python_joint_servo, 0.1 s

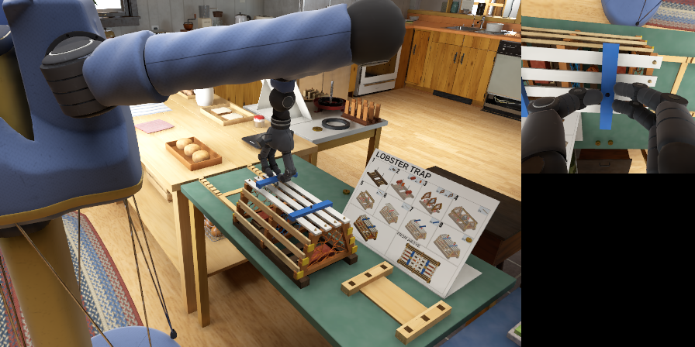R joints 105 31 -113 125 -69 1 81, 596 -95 983, -1 3 -100, -19 98 4, 14, tips 0 -20 159, 15 17 160, -15 17 160. Torso joints 773. Camera 96 -1127 1575, 35 82 -45, 92 -39 1
arm.servo_j([1.828, 0.544, -1.981, 2.189, -1.197, 0.025, 1.409])
arm.gripper.move(0.014)
arm.move_thumb(0.000, -0.020, 0.159)
arm.move_index(0.015, 0.017, 0.160)
arm.move_middle(-0.015, 0.017, 0.160)
torso.move(0.773)

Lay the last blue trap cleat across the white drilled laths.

arm.servo_j([1.818, 0.542, -1.984, 2.186, -1.193, 0.015, 1.410])
arm.gripper.move(0.000)
arm.move_thumb(0.000, -0.013, 0.156)
arm.move_index(0.015, 0.011, 0.158)
arm.move_middle(-0.015, 0.012, 0.158)
